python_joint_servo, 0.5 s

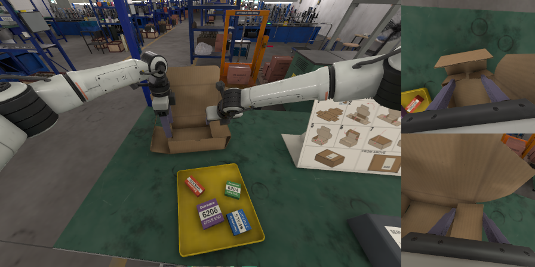R joints 106 17 -125 88 -114 46 78, 639 -76 69, 60 7 -79, 15 -99 2, 77. L joints 90 21 -90 65 -90 89 139, 575 136 87, 2 -1 -100, 100 9 2, 79. Torso joints 333. Base. Head 0 46. Camera 143 -1 484, 70 0 -71, 0 -100 0
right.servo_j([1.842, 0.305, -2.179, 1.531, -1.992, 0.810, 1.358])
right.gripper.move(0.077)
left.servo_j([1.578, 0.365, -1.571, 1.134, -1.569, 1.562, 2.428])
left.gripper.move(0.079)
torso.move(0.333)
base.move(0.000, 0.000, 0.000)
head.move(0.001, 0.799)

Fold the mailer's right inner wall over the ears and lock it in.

right.servo_j([1.841, 0.320, -2.185, 1.561, -2.064, 0.798, 1.415])
right.gripper.move(0.067)
left.servo_j([1.581, 0.364, -1.572, 1.132, -1.568, 1.560, 2.428])
left.gripper.move(0.080)
torso.move(0.331)
base.move(0.000, 0.000, 0.002)
head.move(0.000, 0.797)
